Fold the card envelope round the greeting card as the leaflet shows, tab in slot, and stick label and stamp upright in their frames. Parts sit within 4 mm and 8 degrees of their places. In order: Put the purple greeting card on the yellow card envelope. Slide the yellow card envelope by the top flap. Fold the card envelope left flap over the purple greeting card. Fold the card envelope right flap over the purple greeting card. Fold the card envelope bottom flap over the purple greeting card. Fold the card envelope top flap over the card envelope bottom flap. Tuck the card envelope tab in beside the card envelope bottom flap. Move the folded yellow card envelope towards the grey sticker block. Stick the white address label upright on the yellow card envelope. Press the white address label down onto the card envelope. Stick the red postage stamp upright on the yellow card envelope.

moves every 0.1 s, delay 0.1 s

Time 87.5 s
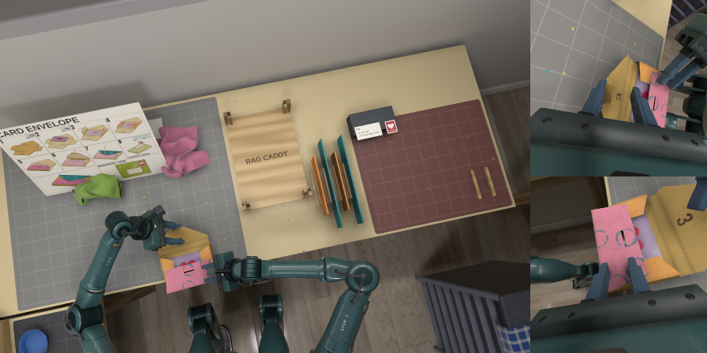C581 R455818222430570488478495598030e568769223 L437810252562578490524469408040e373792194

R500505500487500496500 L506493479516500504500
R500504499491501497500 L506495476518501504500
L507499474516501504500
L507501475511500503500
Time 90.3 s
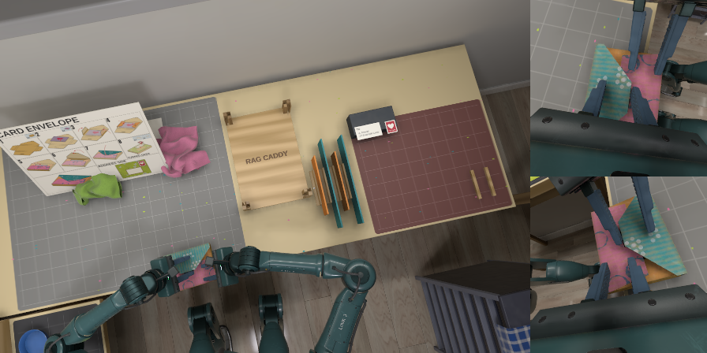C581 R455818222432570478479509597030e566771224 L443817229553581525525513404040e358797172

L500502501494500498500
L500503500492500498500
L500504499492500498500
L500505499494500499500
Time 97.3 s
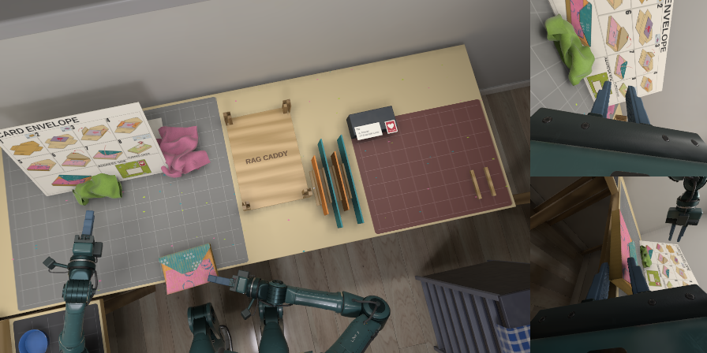C581 R458822218403517518486402517029e585808192 L377781268494531595532410531025e359809159

R500500500500500500497
hold
R500501500500500500497
hold
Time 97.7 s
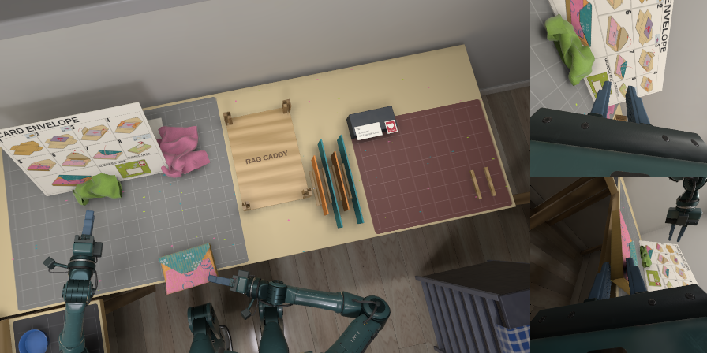C581 R458821218403517518486402517024e585808192 L377781268494531595532410531025e359809159

hold
hold
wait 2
R501500499
R501500498
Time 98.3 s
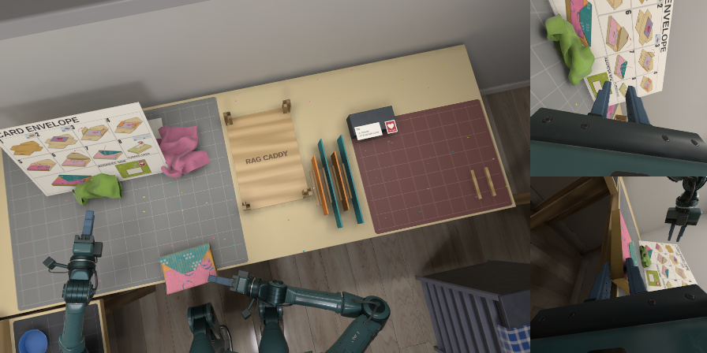C581 R458822218403517518486402517024e585808192 L377781268494531595532410531025e359809159

hold
hold
hold
R500489500
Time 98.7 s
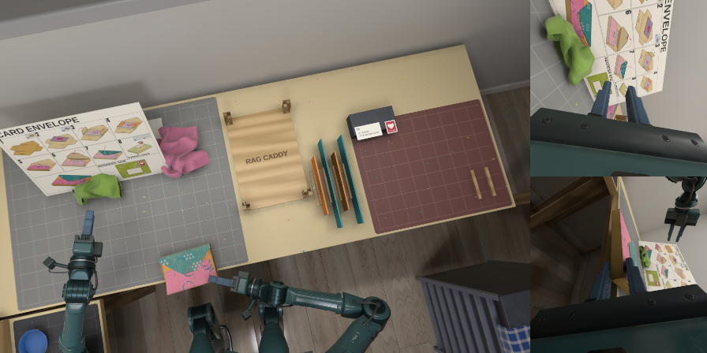C581 R459821217403516518487402516024e586809192 L377781268494531595532410531025e359809159

R500477500499500499500
R499468500497500500497
R499467500494500502497
R500468500489501504497
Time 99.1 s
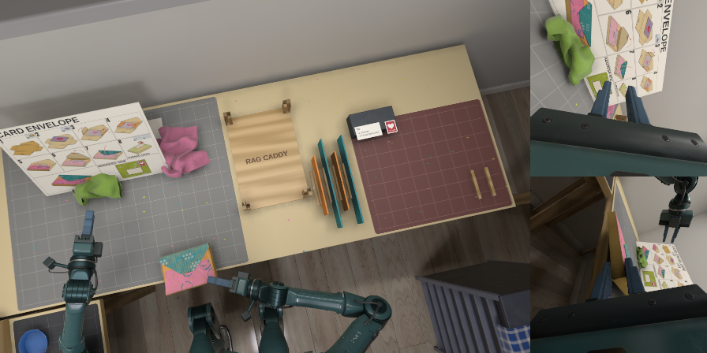C581 R459813217403517518486403519020e586807193 L377781268494531595532410531025e359809159

R500470500485502506500
R500471500483503508500
R500472500482503508500
R500474500482502508500
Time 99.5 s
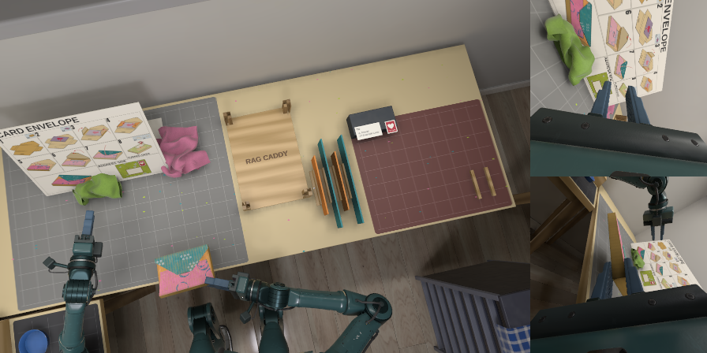C581 R459800217402513517495408538019e585806194 L377781268494531595532410531025e359809159

R499476500483502507500
R500482500482502506500
R500487500482501506500
R500491500482500506500
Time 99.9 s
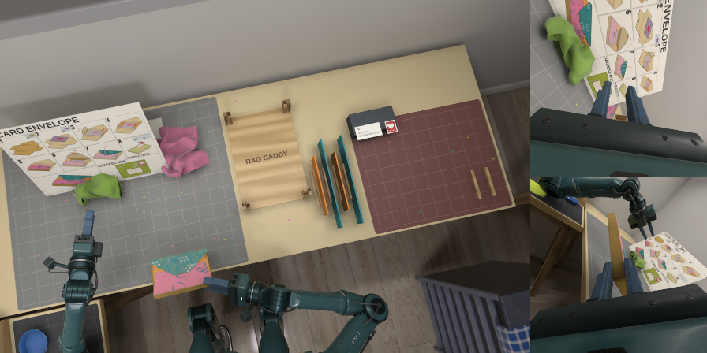C581 R459791217402508518505421561019e583809194 L377781268494531595532410531025e359809159

R500493501482500505500
R500494501481501504500
R500493500481501504500
R500493499482500505500
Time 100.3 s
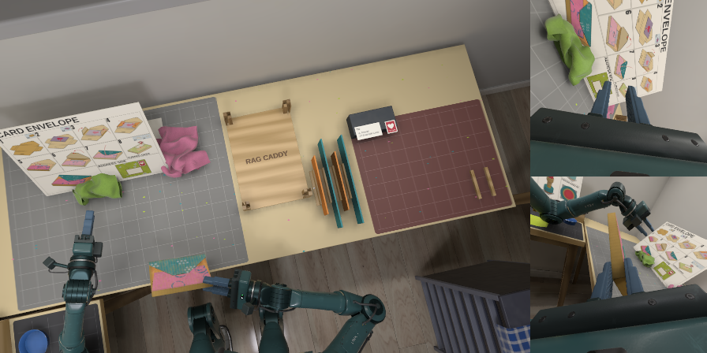C581 R459787217401505516510441580019e582812193 L377781268494531595532410531025e359809159

R500494500482500505500
R499493500481500505500
R499493500481500505500
R500494500482500504500e496505499
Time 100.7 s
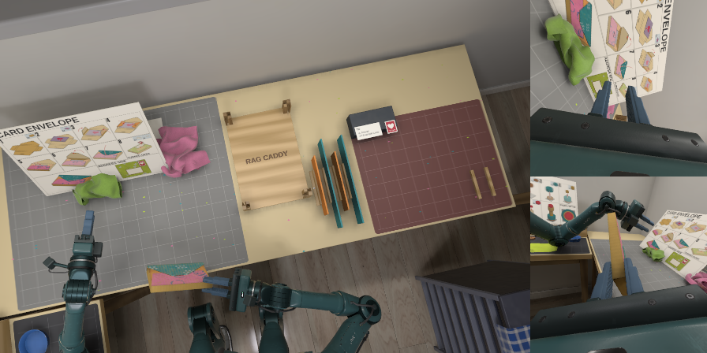C581 R459784217401503515513466593019e579815192 L377781268494531595532410531025e359809159

R500494501482500504500e496504499
R500494500481500504500e494506498
R500495500481500504500e493508497
R500497500481500503500e494508497
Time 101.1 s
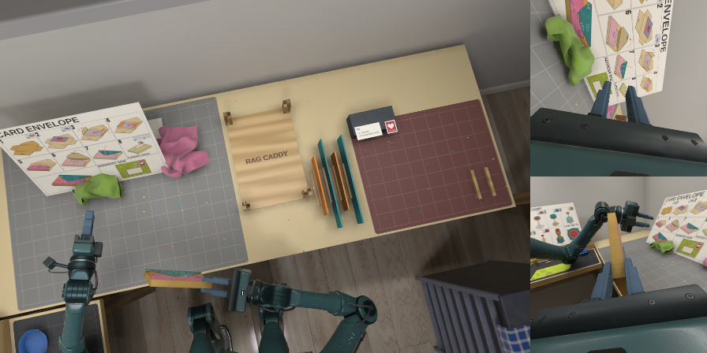C581 R459782217401501514514498599019e576818191 L377781268494531595532410531025e359809159

R500499500481500502500
R500499500481500502500
R500499500481500502500
R500500500481500502500
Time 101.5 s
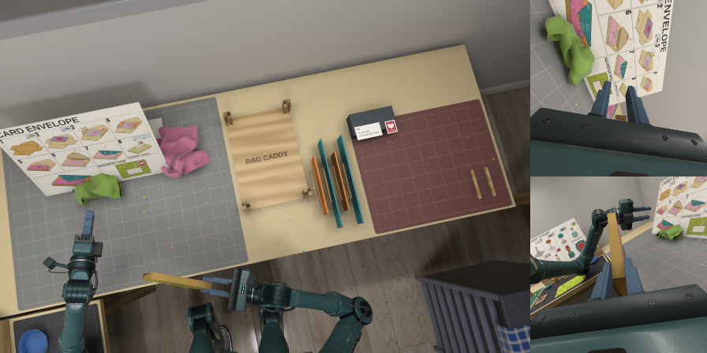C581 R459781217401501514514526596019e573821190 L377781268494531595532410531025e359809159

R500500500481500502500
R500500500481500502500
R500499500481500502500
R500499500481500502500
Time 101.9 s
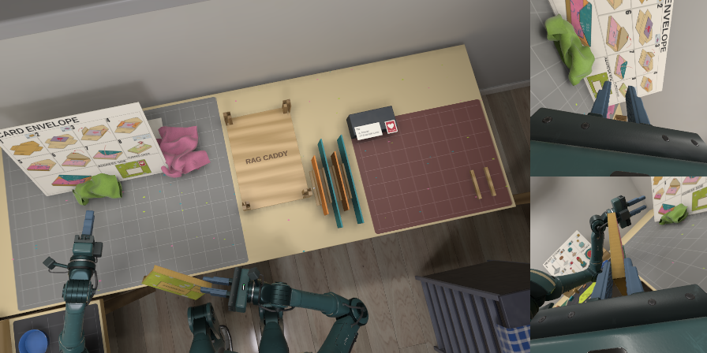C581 R459781217401502513513549586019e571823189 L377781268494531595532410531025e359809159

R500500500481500502500
R500500500481499502500
R500499500481499502500
R500499501481500502500
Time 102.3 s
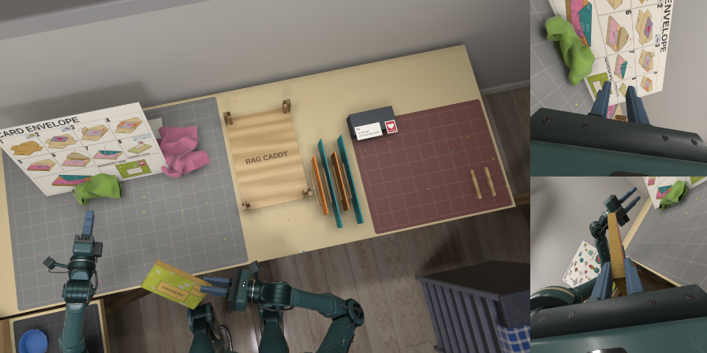C581 R459781217401503512510572569019e569825189 L377781268494531595532410531025e359809159

R500499501481500502500e497501500
R501500504481501501500
R503501510482502501500
R508503521483505500500
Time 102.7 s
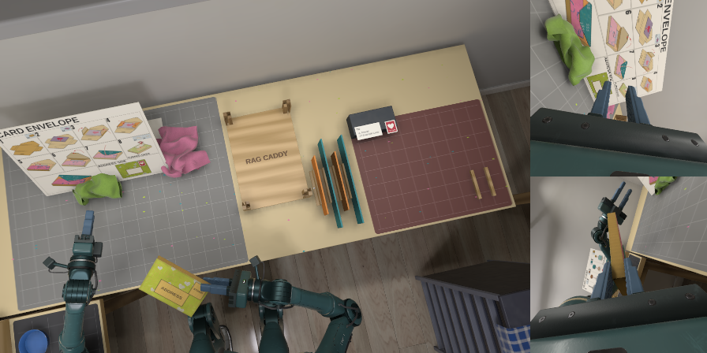C581 R459780218401504511508589546019e567826188 L377781268494531595532410531025e359809158

R512504533483508499500
R516506544484510497500
R518507552486512496500
R520508555487513496500
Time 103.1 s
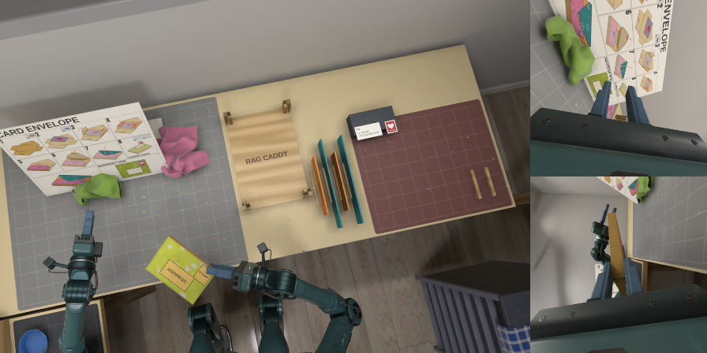C581 R464782231402509520513597521019e568825190 L377781268494531595532410531025e359809158

R520507555487513496500
R520508555487513496500
R519507551488512496500
R512504532492508498500
